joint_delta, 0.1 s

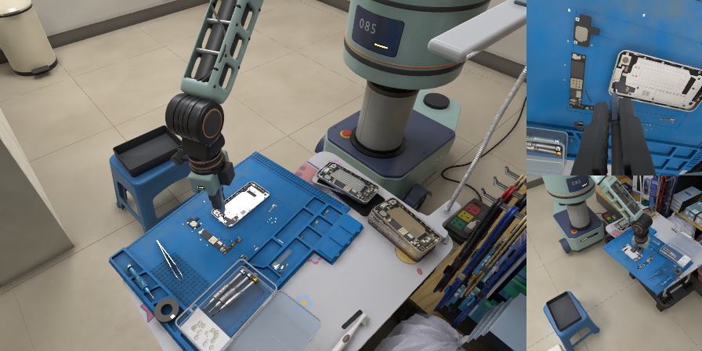R joints 9 93 34 48 -40 51 -104, 709 74 484, -5 8 -100, -83 -55 0, 10. Torso joints 21. Camera 945 521 1083, -44 -55 -71, -77 63 -1

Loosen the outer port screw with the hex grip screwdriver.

R490460426568574411873490
